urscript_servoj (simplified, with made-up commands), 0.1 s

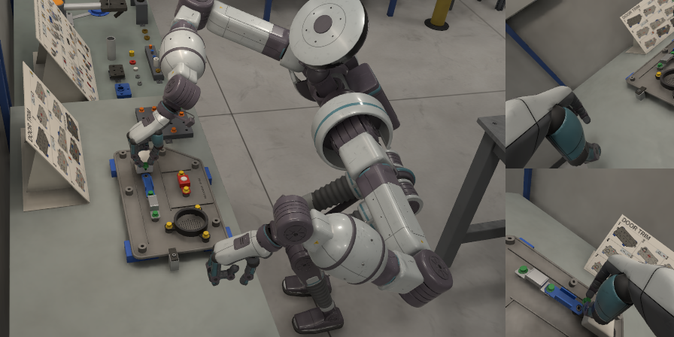R joints 143 21 -99 110 67 -75 83, 711 125 117, -1 0 -100, 98 19 -1, 1, tips 21 43 153, 24 74 155, 9 56 79. L joints -6 72 74 110 86 -85 2, 518 665 193, 1 -1 -100, -100 2 -1, 29, tips 22 -24 153, 22 -93 155, 9 -54 92. Torso joints 281. Base. Camera 717 1616 1348, -17 -75 -64, -98 14 10
right: servoj([2.4917, 0.3735, -1.7350, 1.9181, 1.1673, -1.3058, 1.4465])
right: rq_move(253)
right: set_thumb([0.021, 0.043, 0.153])
right: set_index([0.024, 0.074, 0.155])
right: set_middle([0.009, 0.056, 0.079])
left: servoj([-0.1115, 1.2553, 1.2994, 1.9253, 1.5066, -1.4900, 0.0354])
left: rq_move(193)
left: set_thumb([0.022, -0.024, 0.153])
left: set_index([0.022, -0.093, 0.155])
left: set_middle([0.009, -0.054, 0.092])
set_torso([0.281])
set_base([0.000, 0.000, 0.0000])

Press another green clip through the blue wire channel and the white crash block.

right: servoj([2.4749, 0.3729, -1.7424, 1.9248, 1.1396, -1.2995, 1.4599])
right: rq_move(254)
right: set_thumb([0.022, 0.050, 0.151])
right: set_index([0.025, 0.067, 0.153])
right: set_middle([0.009, 0.055, 0.079])
left: servoj([-0.1111, 1.2543, 1.2998, 1.9249, 1.5075, -1.4897, 0.0344])
left: set_thumb([0.021, -0.024, 0.153])
left: set_index([0.022, -0.092, 0.154])
left: set_middle([0.009, -0.054, 0.093])
set_base([0.000, 0.000, 0.0002])
